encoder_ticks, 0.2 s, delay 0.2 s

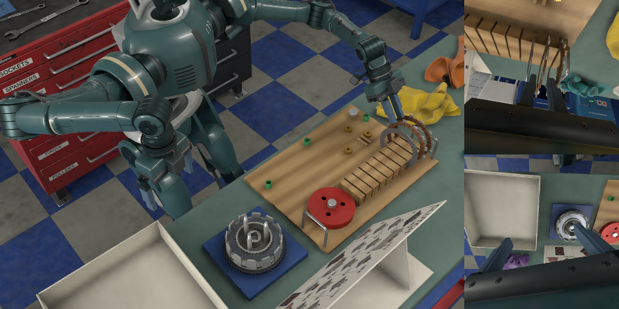R joints -7 118 26 105 -58 99 -155, 360 -389 1187, 0 0 -100, 0 100 0, 110. L joints 67 47 -60 91 60 -69 24, 624 250 1008, 58 -15 -80, 26 97 0, 20. Torso joints 416. Base. Camera 902 -828 2032, -43 51 -74, 81 59 -6
1970,3387,2343,3239,1383,3170,287,110,2813,2587,1367,3080,2732,1265,2319,20,416,0,0,2048

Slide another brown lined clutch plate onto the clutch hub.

1970,3387,2343,3239,1383,3170,287,110,2803,2564,1360,3042,2718,1288,2308,20,416,0,0,2048
